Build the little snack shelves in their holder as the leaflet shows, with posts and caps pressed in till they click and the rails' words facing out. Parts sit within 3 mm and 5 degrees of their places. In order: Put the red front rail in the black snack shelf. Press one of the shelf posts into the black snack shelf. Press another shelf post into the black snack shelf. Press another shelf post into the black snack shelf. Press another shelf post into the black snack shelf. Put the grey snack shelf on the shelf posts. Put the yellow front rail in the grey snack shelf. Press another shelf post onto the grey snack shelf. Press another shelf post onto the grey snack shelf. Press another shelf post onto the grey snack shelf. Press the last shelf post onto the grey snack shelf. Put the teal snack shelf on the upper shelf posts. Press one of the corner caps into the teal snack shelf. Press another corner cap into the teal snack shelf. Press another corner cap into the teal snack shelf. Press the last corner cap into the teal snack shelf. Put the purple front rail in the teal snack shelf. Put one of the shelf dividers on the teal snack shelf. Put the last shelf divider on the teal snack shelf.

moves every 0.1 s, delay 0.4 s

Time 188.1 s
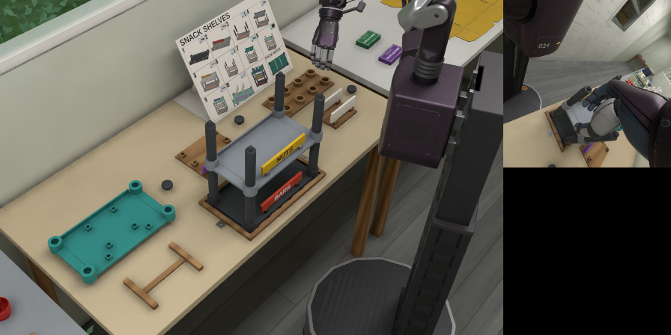C546 R558764607500600500475501403031t512518604i517561606m504562605r490562602l477563592e618721658

B506545495
B507550495
B508555494
B508560494
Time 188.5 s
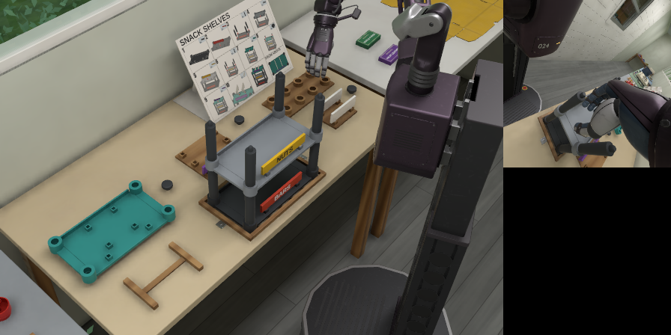C546 R553764596500600501474501403031t512518604i517561606m504562605r490562602l477563592e613721646

B508565493
B509567493
B510570492
R499500500 B510573492
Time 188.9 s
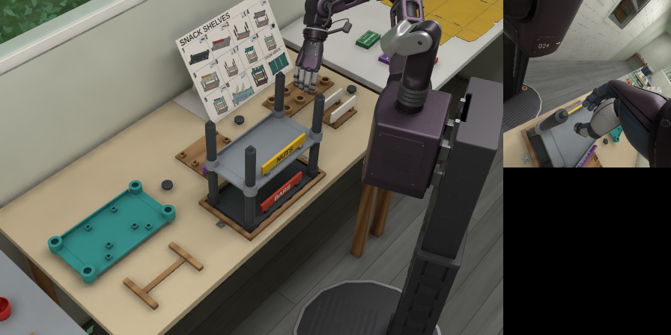C546 R543764578500600501473501404031t512518604i517561606m504562605r490562602l477563592e604721627

B510574492
B510576492
B511577492
B511576492
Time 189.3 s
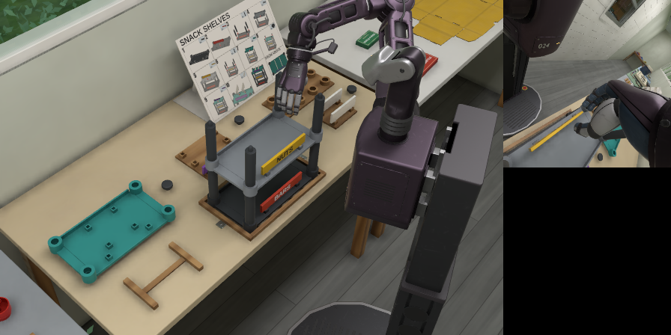C546 R531764554500600501471501404031t512518604i517561606m504562605r490562602l477563592e592721601

B510575492
B510576492
B510574492
B510571492
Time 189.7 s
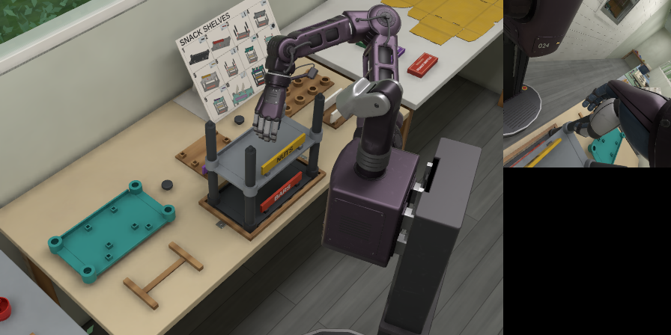C546 R516764528500600501468501405031t512518604i517561606m504562605r490562602l477563592e578721574

B509569492
B509566493
B509563493
B508558494
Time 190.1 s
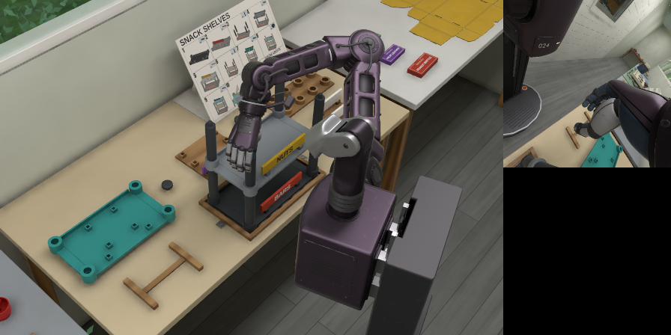C546 R500764503500600501466501406031t512518604i517561606m504562605r490562602l477563592e565721548

B507554494
B506549495
B506545495
B505539496
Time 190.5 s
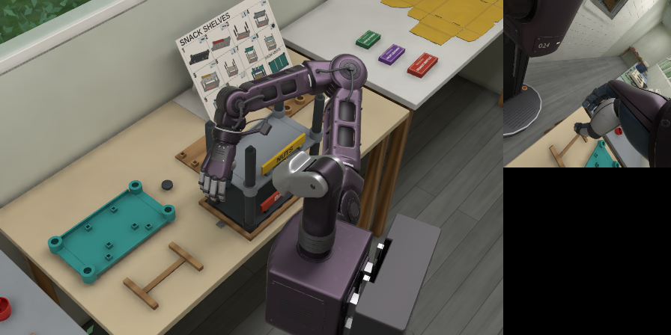C546 R487764482500600501464501407031t512518604i517561606m504562605r490562602l477563592e552721526

B505533496
B504526497
B503519498
B501513499
